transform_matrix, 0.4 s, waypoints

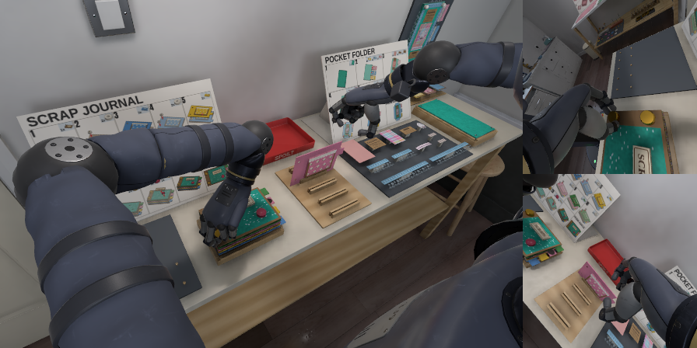R 470 -275 219, 0 0 -100, 94 35 1, 23, tips 16 20 107, 17 74 107, 6 44 74, -10 40 66, -22 39 59. L 442 84 80, 0 1 -100, 49 -87 0, 18, tips 15 -29 124, 24 -62 125, 6 -62 124, -10 -40 62, -21 -40 56. Base. Camera 106 206 598, 61 -39 -69, -50 -86 6
right matrix: -0.348 0.937 0.005 0.470 0.937 0.348 0.002 -0.275 0.000 0.005 -1.000 0.219; gripper: 0.023; thumb: 0.016 0.020 0.107; index: 0.017 0.074 0.107; middle: 0.006 0.044 0.074; ring: -0.010 0.040 0.066; little: -0.022 0.039 0.059
left matrix: 0.873 0.488 0.002 0.442 0.488 -0.873 0.006 0.084 0.005 -0.004 -1.000 0.080; gripper: 0.018; thumb: 0.015 -0.029 0.124; index: 0.024 -0.062 0.125; middle: 0.006 -0.062 0.124; ring: -0.010 -0.040 0.062; little: -0.021 -0.040 0.056
base: 0.000 0.000 0.000

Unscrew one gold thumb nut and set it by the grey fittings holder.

right matrix: -0.348 0.937 0.005 0.470 0.937 0.348 0.001 -0.274 0.000 0.005 -1.000 0.219; index: 0.016 0.073 0.107; little: -0.021 0.039 0.059
left matrix: 0.372 0.928 0.001 0.441 0.928 -0.372 0.002 0.085 0.002 0.000 -1.000 0.080; gripper: 0.003; thumb: 0.016 -0.043 0.121; index: 0.023 -0.057 0.123; middle: 0.006 -0.058 0.123; ring: -0.010 -0.041 0.058; little: -0.021 -0.040 0.053
